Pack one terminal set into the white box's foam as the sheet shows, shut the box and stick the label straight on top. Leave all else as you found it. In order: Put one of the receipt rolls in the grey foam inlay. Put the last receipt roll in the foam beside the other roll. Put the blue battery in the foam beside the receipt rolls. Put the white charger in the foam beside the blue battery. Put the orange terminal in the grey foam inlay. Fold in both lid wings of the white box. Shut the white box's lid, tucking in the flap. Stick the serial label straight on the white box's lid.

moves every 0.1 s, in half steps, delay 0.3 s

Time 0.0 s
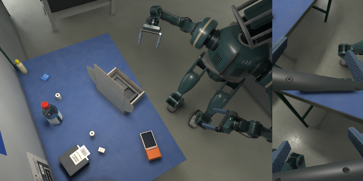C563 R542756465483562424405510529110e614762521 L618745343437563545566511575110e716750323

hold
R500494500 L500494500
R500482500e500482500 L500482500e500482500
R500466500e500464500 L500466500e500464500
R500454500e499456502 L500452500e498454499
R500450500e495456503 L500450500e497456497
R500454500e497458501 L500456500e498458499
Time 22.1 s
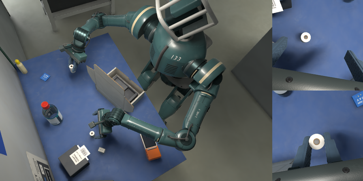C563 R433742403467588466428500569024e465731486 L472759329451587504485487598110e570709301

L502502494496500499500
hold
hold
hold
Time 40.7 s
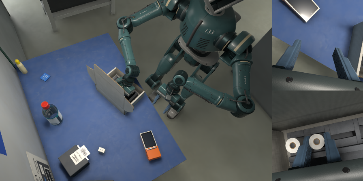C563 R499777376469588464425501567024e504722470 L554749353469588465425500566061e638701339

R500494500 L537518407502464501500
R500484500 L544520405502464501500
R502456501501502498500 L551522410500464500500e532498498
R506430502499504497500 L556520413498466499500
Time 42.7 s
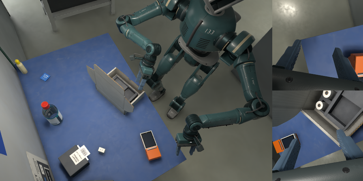C563 R527743384476584451491549587071e503720471 L586762297502588453400500495061e658705338

R506484521486528478500
R501486522486526478500
R499488523486526478500
R496488524486526478500
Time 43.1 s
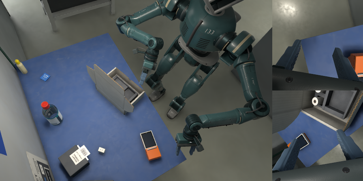C563 R529738388477582447518557580071e503723474 L586762297502588453400500495061e658705338

R492490523487526477500
R489492521487526477500
R484494522487526477500
R482496521487526477500
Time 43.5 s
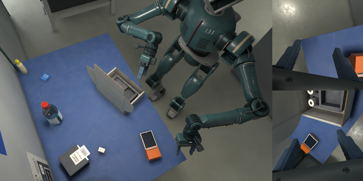C563 R529735393480579442542560568071e503727479 L586762297502588453400500495061e658705338

R478500520489526477500
R474500521489526475500
R470502520487526475500e502510545
R466504518487524475500e506514546
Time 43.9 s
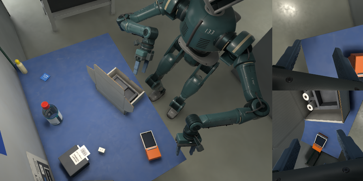C563 R525734398482577439565556551071e503731486 L586762298502588453400500495061e658705338

R465506516489524475500e518532535
R461508514489524475500e532550523
R460510514489524475500e539558517
R455514514487524475500e542556512
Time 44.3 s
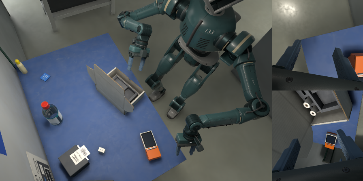C563 R519735402485574435583546532071e504734495 L586761298502588453400500495061e658705338

R452516511488524473500e539548509
R450516511490524473500e539542503
R446516509490524473500e537538496
R444520509490524473500e540536488
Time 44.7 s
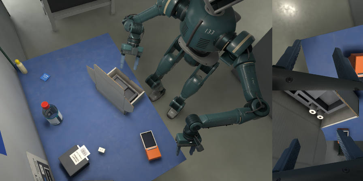C563 R509737405487571431595530513071e512746500 L586762298502588453400500495061e658705338

R445520507490524473500e531528489
R449518506491522476500e525522487
R467512504494514485500e516514489
hold
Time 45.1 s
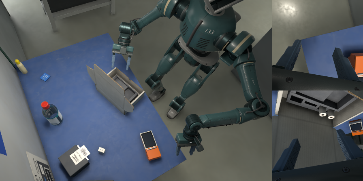C563 R497741407489568428599510494071e521754499 L586761298502588453400500495061e658705338

hold
R502498501500500500500
hold
B501500499
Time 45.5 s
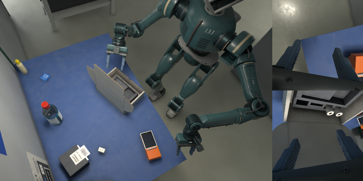C563 R492743408489567426599500486071e524757497 L586762298502588453400500495061e658705338

R500500500 B508497492
B520493478
B534487462
B544482449
B552479440
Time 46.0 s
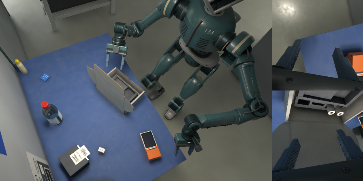C563 R489743410488567427599500484071e523757497 L581761297501588453400499497061e656705337

B555478436
B554478438
B549480443
B541483452
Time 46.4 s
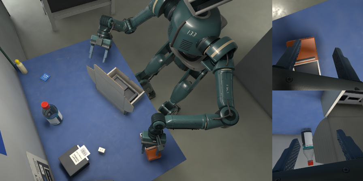C563 R462743424476567429595500468071e511757504 L535762298494588454401500513061e619705327

B530488465
B517493480
hold
hold
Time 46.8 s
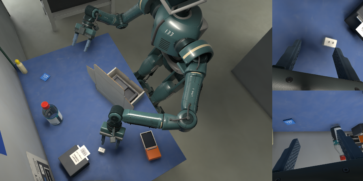C563 R436743442466567434589500453071e498757514 L488762307487588455404500529061e573705321

hold
hold
hold
hold
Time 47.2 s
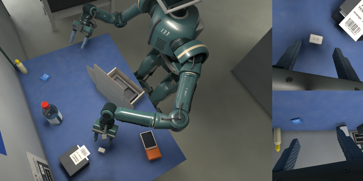C563 R434743445464567435588500452071e495757517 L483761308485588456405500531061e564705321

hold
L498534493
L498564487499502497500
L496570480
L493556477
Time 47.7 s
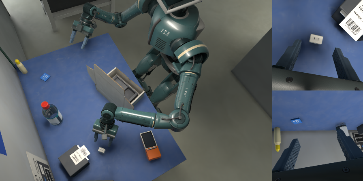C563 R434743445464567435588500452071e495757517 L482762308485588456405500531061e564705321

L494544479
L495532484
L497516491
L499504497
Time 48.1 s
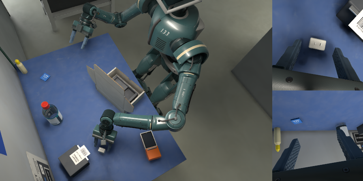C563 R434743445464567435587500452071e495757517 L481775305486588456405501532061e562710323

hold
L500500500499500502466
hold
hold
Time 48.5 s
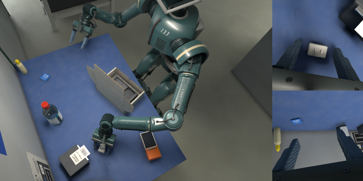C563 R434743445464567435587500452071e495757517 L481779302486588455405501532061e561712323

hold
hold
hold
hold
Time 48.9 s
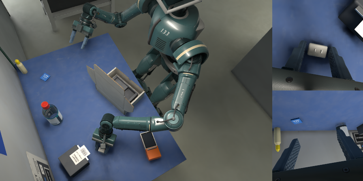C563 R434743445464567435587500452071e495757517 L481779302485588455405500532039e561712323

L500500500501498498493
hold
L500500500500500500500
hold
hold
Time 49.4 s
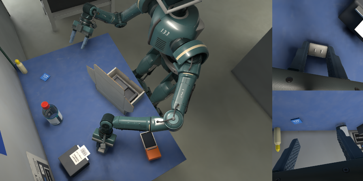C563 R434743445464567435587500452071e495757517 L481779302486588455405501531033e561712323

hold
hold
hold
L502500501
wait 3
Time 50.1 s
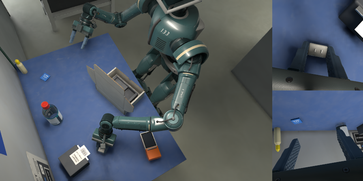C563 R434743445464567435587500452071e495757517 L481779302486588455405501531033e561712323

R465520490 L501466504500502500500
R431542479 L501432511502506501500
R420550475 L498434525503518499500
R420548473 L499454542503532499500
R419548471 L500468551503538499500
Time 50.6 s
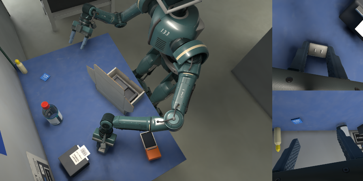C563 R431745444464567435587500452071e495757516 L481777303485588455405501532033e562711323

R420550469 L502474551502538501500
R422552470 L504482550502538501500
R425552464 L506484551500538500500e528486492
R429554459 L508480551499538502500
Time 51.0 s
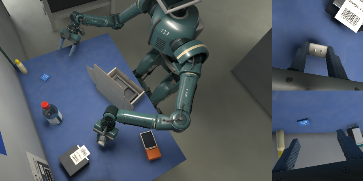C563 R413756438465567435588499452071e489754509 L481765311477589461414500550033e567706321

R438552458 L510478546497534501500
R463532473 L508486528497522501500
hold
R498500499 L499500502
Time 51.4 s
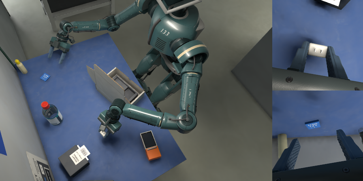C563 R397767431465567435588499452071e482748499 L482761322467589469431500573033e573704319

hold
R497504497
R486518478
R474532458
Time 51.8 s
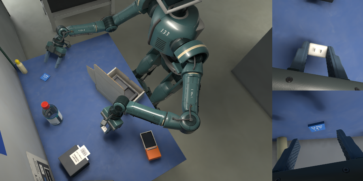C563 R393771427464567435587500451071e480745494 L483759325463588471439500579033e575703319

R470538452499502502500
R472534457
R477528467
R484522473
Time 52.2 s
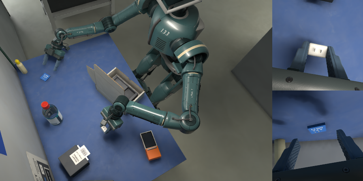C563 R390775423464567435587500451071e478742489 L483759325463588471439500579033e575703319

R492514485
hold
hold
R499502502500500500466
